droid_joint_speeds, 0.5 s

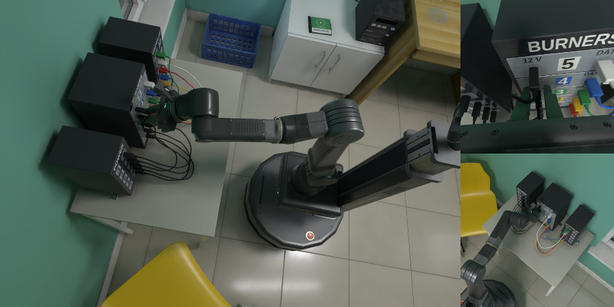R joints -14 23 62 -16 45 20, 723 56 977, 78 0 -62, -1 -100 0, 20. Torso joints 127. Base. Camera 486 435 1754, -4 -37 -93, -98 -17 11

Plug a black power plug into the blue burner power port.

[-0.03, -0.16, 0.16, -0.03, 0.00, 0.05, 0.82, 0.000, 0.000, 0.000, 0.000]
